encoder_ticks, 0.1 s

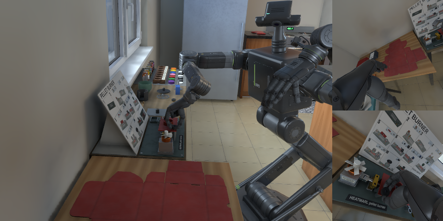R joints 97 12 -98 96 55 -97 115, 523 -14 78, -1 0 -100, 86 -51 -1, 18, tips 13 30 124, 24 64 125, 6 62 125, -10 43 56, -22 42 51. L joints -42 84 99 121 96 -101 25, 328 429 333, 0 0 -100, -100 0 0, 96, tips 15 12 123, 21 -106 124, 4 -106 125, -13 -107 122, -28 -104 102. Torso joints 201. Base. Camera 922 1155 630, -27 -89 -36, -96 28 2
3156,2184,929,3136,2679,943,3352,18,13,30,124,24,64,125,6,62,125,-10,43,56,-22,42,51,1573,3004,3171,3422,3140,904,2337,96,15,12,123,21,-106,124,4,-106,125,-13,-107,122,-28,-104,102,201,0,0,2048

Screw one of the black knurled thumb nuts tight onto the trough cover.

3155,2182,929,3131,2679,941,3356,19,14,29,124,23,65,125,6,63,125,-10,42,56,-22,42,51,1572,3004,3171,3422,3140,904,2336,96,15,12,123,21,-106,124,4,-106,125,-13,-107,122,-28,-104,102,201,0,0,2048
